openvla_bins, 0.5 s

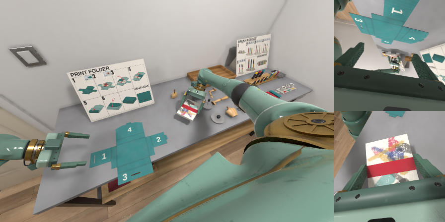R 142 -17 689, -39 91 13, -84 -41 35, 104. L -344 159 464, 75 20 63, -32 -72 61, 110. Base. Camera 581, 0 -65 -76

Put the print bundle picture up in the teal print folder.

66 165 97 128 144 149 220 128 133 135 128 128 128 255 128 128 128
